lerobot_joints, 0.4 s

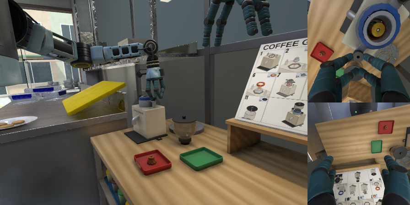R joints 98 12 -74 57 -93 109 136, 565 -78 389, 0 0 -100, 0 100 0, 112, tips 19 -66 131, 19 66 131, -19 66 131, -19 -66 131. L joints 67 54 -63 78 -103 91 63, 553 355 204, 6 -6 -100, 73 68 0, 18, tips 19 16 130, 19 -19 131, -19 -6 127, -19 5 127. Torso joints 738. Base. Camera 256 -387 324, 35 92 -18, 93 -36 -6
{"right_j1.pos": 98.3, "right_j2.pos": 11.9, "right_j3.pos": -74.2, "right_j4.pos": 57.2, "right_j5.pos": -92.7, "right_j6.pos": 109.0, "right_j7.pos": 135.9, "right_grip.pos": 100, "right_thumb_x.pos": 18.6, "right_thumb_y.pos": -65.8, "right_thumb_z.pos": 131.2, "right_index_x.pos": 18.6, "right_index_y.pos": 65.7, "right_index_z.pos": 131.2, "right_middle_x.pos": -18.6, "right_middle_y.pos": 65.7, "right_middle_z.pos": 131.2, "right_ring_x.pos": -18.6, "right_ring_y.pos": -65.7, "right_ring_z.pos": 131.2, "left_j1.pos": 66.8, "left_j2.pos": 54.2, "left_j3.pos": -62.6, "left_j4.pos": 77.7, "left_j5.pos": -102.8, "left_j6.pos": 90.6, "left_j7.pos": 63.0, "left_grip.pos": 16, "left_thumb_x.pos": 18.5, "left_thumb_y.pos": 15.8, "left_thumb_z.pos": 130.4, "left_index_x.pos": 18.6, "left_index_y.pos": -18.6, "left_index_z.pos": 130.5, "left_middle_x.pos": -18.6, "left_middle_y.pos": -5.8, "left_middle_z.pos": 126.9, "left_ring_x.pos": -18.6, "left_ring_y.pos": 5.5, "left_ring_z.pos": 126.9, "t1.pos": 738.4, "forward.pos": 0.0, "left.pos": 0.0, "turn_left.pos": 0.0}

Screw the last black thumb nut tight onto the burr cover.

{"right_j1.pos": 98.3, "right_j2.pos": 11.9, "right_j3.pos": -74.2, "right_j4.pos": 57.2, "right_j5.pos": -92.7, "right_j6.pos": 109.0, "right_j7.pos": 136.0, "right_grip.pos": 100, "right_thumb_x.pos": 18.6, "right_thumb_y.pos": -65.8, "right_thumb_z.pos": 131.2, "right_index_x.pos": 18.6, "right_index_y.pos": 65.7, "right_index_z.pos": 131.2, "right_middle_x.pos": -18.6, "right_middle_y.pos": 65.7, "right_middle_z.pos": 131.2, "right_ring_x.pos": -18.6, "right_ring_y.pos": -65.7, "right_ring_z.pos": 131.2, "left_j1.pos": 68.0, "left_j2.pos": 54.7, "left_j3.pos": -64.7, "left_j4.pos": 77.9, "left_j5.pos": -99.0, "left_j6.pos": 93.6, "left_j7.pos": 4.0, "left_grip.pos": 3, "left_thumb_x.pos": 18.5, "left_thumb_y.pos": 1.4, "left_thumb_z.pos": 125.1, "left_index_x.pos": 18.6, "left_index_y.pos": 3.0, "left_index_z.pos": 122.1, "left_middle_x.pos": -18.6, "left_middle_y.pos": 3.3, "left_middle_z.pos": 122.4, "left_ring_x.pos": -18.6, "left_ring_y.pos": -3.5, "left_ring_z.pos": 122.4, "t1.pos": 738.5, "forward.pos": -0.1, "left.pos": 0.0, "turn_left.pos": 0.0}
